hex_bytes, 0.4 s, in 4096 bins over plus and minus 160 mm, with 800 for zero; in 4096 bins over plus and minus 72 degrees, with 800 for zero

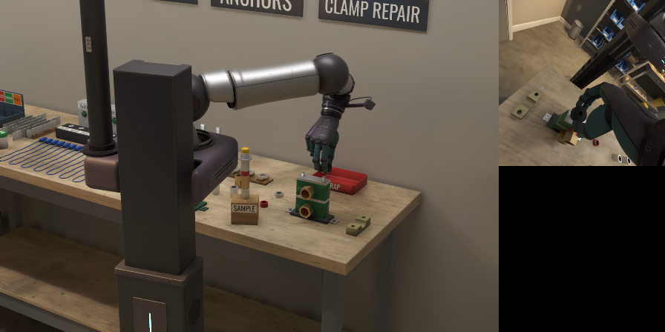R 215 802 2031, 0 100 0, -50 0 -87, 28, tips 15 25 124, 24 67 125, 7 67 125, -10 43 56, -22 41 51. Base. Camera 969, 0 37 93, 100 0 0

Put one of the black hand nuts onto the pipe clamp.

7FF7FF80A8047FB7FFDDA7FC8058007FF7EB7F78017F37F4800800800800800800800800800
